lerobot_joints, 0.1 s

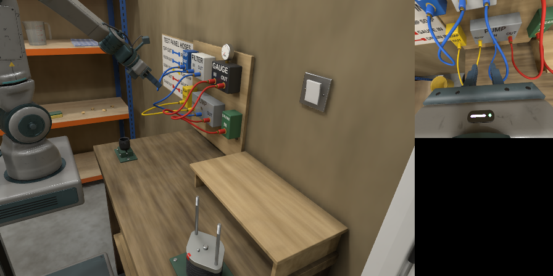R joints -19 -4 2 132 -55 16 73, 504 119 303, 70 3 -71, -3 -100 -7, 29. Torso joints 515. Camera 127 -888 582, 47 77 -43, 86 -51 5
{"j1.pos": -19.1, "j2.pos": -4.3, "j3.pos": 2.1, "j4.pos": 132.1, "j5.pos": -55.0, "j6.pos": 15.7, "j7.pos": 73.2, "grip.pos": 26, "t1.pos": 515.4}

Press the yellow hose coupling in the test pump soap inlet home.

{"j1.pos": -17.5, "j2.pos": 1.3, "j3.pos": 4.0, "j4.pos": 131.1, "j5.pos": -70.4, "j6.pos": 14.7, "j7.pos": 88.5, "grip.pos": 26, "t1.pos": 515.4}
